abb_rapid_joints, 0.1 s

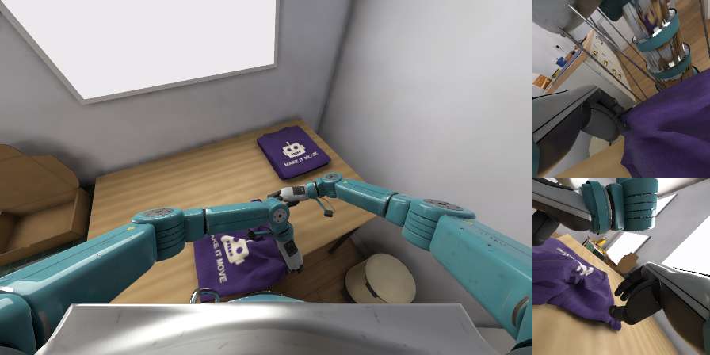R joints 52 24 -83 54 -30 53 66, 441 -36 90, -3 54 -84, -4 84 54, 20, tips 16 31 124, 21 65 125, 4 66 125. L joints 48 2 -89 70 85 -67 -84, 255 -73 37, 0 0 -100, 82 58 0, 0, tips 15 -43 122, 22 -57 125, 4 -56 124. Torso joints 399. Base. Head 0 52. Camera 115 0 689, 62 0 -79, 0 -100 0
T_ROB_R: MoveAbsJ [51.9,24.2,-83.4,53.7,-29.7,53.3,66.5], vmax, fine, tool0;
T_ROB_R: g_MoveTo 20.2;
T_ROB_R: Set_thumb [15.7,30.5,123.8];
T_ROB_R: Set_index [21.1,65.1,124.8];
T_ROB_R: Set_middle [3.9,66.3,124.9];
T_ROB_L: MoveAbsJ [47.9,2.2,-88.8,70.1,84.7,-66.9,-84.4], vmax, fine, tool0;
T_ROB_L: g_MoveTo 0.0;
T_ROB_L: Set_thumb [14.6,-43.1,122.2];
T_ROB_L: Set_index [21.8,-57.3,125.3];
T_ROB_L: Set_middle [4.1,-56.0,124.3];
Set_torso [399.2];
Set_base [0.0,0.0,0.0];
Set_head [0.0,52.0];

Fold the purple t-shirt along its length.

T_ROB_R: MoveAbsJ [53.8,23.2,-85.3,54.4,-31.6,46.6,70.8], vmax, fine, tool0;
T_ROB_R: g_MoveTo 17.9;
T_ROB_R: Set_thumb [15.7,29.5,123.8];
T_ROB_R: Set_index [21.1,66.1,124.8];
T_ROB_R: Set_middle [3.9,66.3,125.9];
T_ROB_L: Set_thumb [20.7,-76.2,102.9];
T_ROB_L: Set_index [19.2,-33.0,112.6];
T_ROB_L: Set_middle [4.7,-44.9,118.9];
Set_base [0.2,0.1,0.0];
